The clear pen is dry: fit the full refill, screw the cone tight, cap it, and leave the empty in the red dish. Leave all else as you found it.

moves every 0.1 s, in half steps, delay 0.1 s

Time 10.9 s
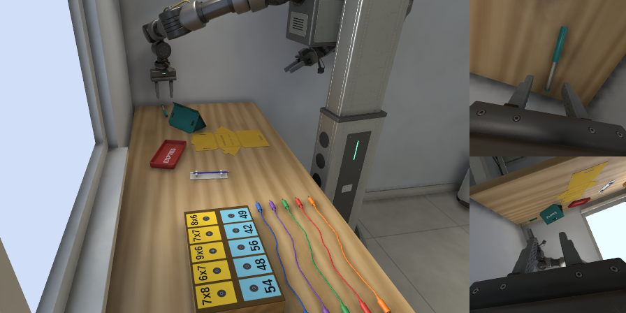C529 R561591626419545462534483407040e676578659 L420626620500600500406500466050e446538570

L495528493
L492540489500502500500
L492546489
L495544493
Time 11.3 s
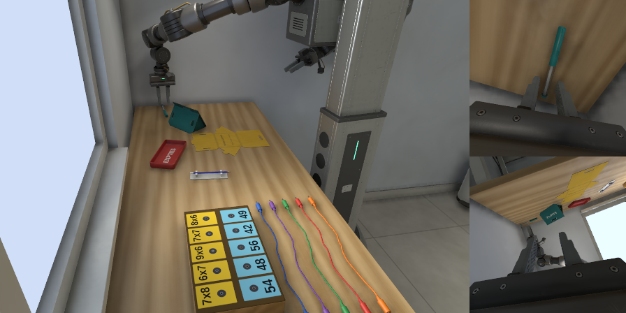C529 R561591626419545462534483407040e676578659 L418634618500600500406500466028e448541571

L499534497
L500526500
L500522500
L500516500
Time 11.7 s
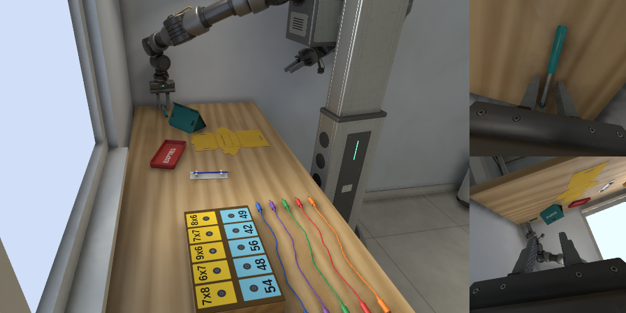C529 R561591626419545462534483407040e676578659 L418641618500600500406500466028e449544574

L500512500
hold
hold
hold
L501500498500500500472
